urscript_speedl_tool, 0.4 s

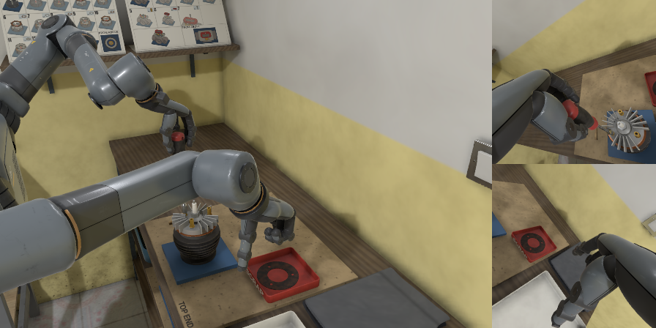R 28 455 599, 0 100 0, 68 0 73, 71, tips 17 -13 122, 29 105 124, 6 43 74, -13 40 66. L -174 390 940, 0 100 -1, -59 -1 -81, 40, tips 17 -19 124, 26 -76 125, 6 -75 125, -13 -40 67. Base. Camera 738, -1 43 90, 100 2 0

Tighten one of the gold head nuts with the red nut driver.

speedl(in_tool([0.000, 0.000, 0.000, 0.00, 0.00, 0.00]), a=5) # right
rq_move(67) # right
set_thumb([0.000, 0.000, 0.000]) # right
set_index([0.000, 0.000, 0.000]) # right
set_middle([0.000, 0.000, 0.000]) # right
set_ring([0.000, 0.000, 0.000]) # right
speedl(in_tool([0.000, 0.002, -0.001, 0.02, 0.00, -1.99]), a=5) # left
rq_move(193) # left
set_thumb([-0.001, -0.021, 0.000]) # left
set_index([-0.002, 0.023, 0.000]) # left
set_middle([0.000, 0.017, 0.000]) # left
set_ring([0.000, 0.000, 0.000]) # left
set_base([0.000, 0.000, 0.000])
